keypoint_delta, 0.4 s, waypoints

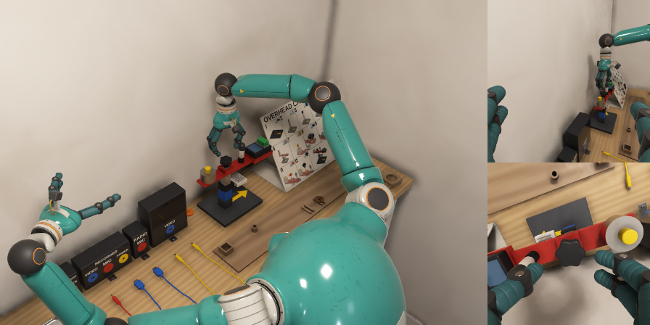R -36 1026 1368, 0 100 -1, -88 0 -48, 54, tips 0 -36 146, 12 35 147, -12 35 147. L -359 828 927, 27 7 96, 96 11 -27, 126, tips 0 75 145, 12 -74 147, -12 -74 147. Base. Camera 1297, 1 62 78, 100 -2 0

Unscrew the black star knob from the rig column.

R498546498504501503496501498t500500500i500500500m500500500 L500500500 B500500500
